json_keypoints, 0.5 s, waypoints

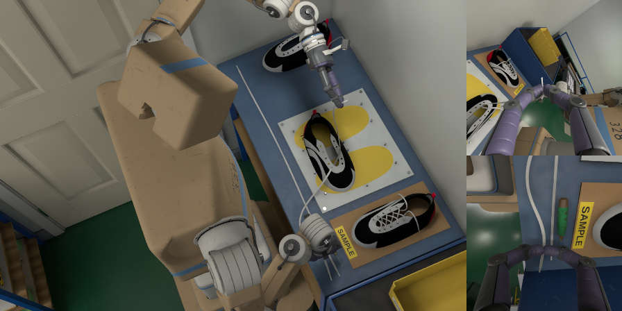R 258 -218 42, 8 -4 -100, 100 -4 9, 0, tips 0 -8 130, 0 5 131. L 420 51 375, -1 -93 -36, -50 -31 81, 0, tips 0 5 147, 0 -7 148. Base. Camera 51 -580 1660, 5 43 -90, 92 -37 -12
{"right": {"points": [248.1, -212.7, 161.3, 248.2, -217.7, 41.0, 268.1, -218.4, 42.7], "thumb": [0.0, -7.9, 130.4], "index": [0.0, 5.2, 131.0]}, "left": {"points": [421.4, 163.2, 419.0, 414.8, 48.4, 383.4, 424.8, 54.5, 367.2], "thumb": [0.0, 5.5, 146.9], "index": [0.0, -7.1, 148.0]}, "base": [0.0, 0.0, 0.000]}

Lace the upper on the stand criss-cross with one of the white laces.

{"right": {"points": [284.1, -160.7, 206.1, 331.7, -150.0, 96.1, 345.6, -162.8, 102.6], "thumb": [0.0, -2.3, 127.0], "index": [0.0, -3.7, 125.7]}, "left": {"points": [421.9, 163.7, 418.9, 415.1, 48.8, 383.5, 425.1, 54.9, 367.3], "thumb": [0.0, -8.0, 140.7], "index": [0.0, 14.3, 137.3]}, "base": [0.5, 0.0, 0.000]}
